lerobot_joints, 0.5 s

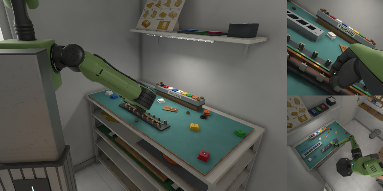R joints -30 59 112 -60 94, 378 -482 875, 19 -9 -98, 61 -77 19, 2, tips 15 38 125, 23 56 125, 6 55 125, -10 43 56. Torso joints 771. Base. Camera -734 -391 1483, 91 -9 -40, -9 -100 1
{"j1.pos": -30.0, "j2.pos": 59.0, "j3.pos": 111.9, "j4.pos": -60.3, "j5.pos": 94.1, "grip.pos": 2, "thumb_x.pos": 14.8, "thumb_y.pos": 38.4, "thumb_z.pos": 124.5, "index_x.pos": 23.1, "index_y.pos": 55.5, "index_z.pos": 125.4, "middle_x.pos": 5.7, "middle_y.pos": 55.0, "middle_z.pos": 125.2, "ring_x.pos": -10.0, "ring_y.pos": 43.2, "ring_z.pos": 55.7, "t1.pos": 771.0, "forward.pos": 0.0, "left.pos": 0.0, "turn_left.pos": 0.0}

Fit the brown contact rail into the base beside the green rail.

{"j1.pos": -29.8, "j2.pos": 58.4, "j3.pos": 110.9, "j4.pos": -59.4, "j5.pos": 93.6, "grip.pos": 0, "thumb_x.pos": 15.3, "thumb_y.pos": 46.2, "thumb_z.pos": 122.2, "index_x.pos": 22.3, "index_y.pos": 50.7, "index_z.pos": 123.6, "middle_x.pos": 6.1, "middle_y.pos": 51.0, "middle_z.pos": 123.1, "ring_x.pos": -10.0, "ring_y.pos": 43.3, "ring_z.pos": 55.7, "t1.pos": 770.9, "forward.pos": 0.1, "left.pos": 0.0, "turn_left.pos": 0.0}
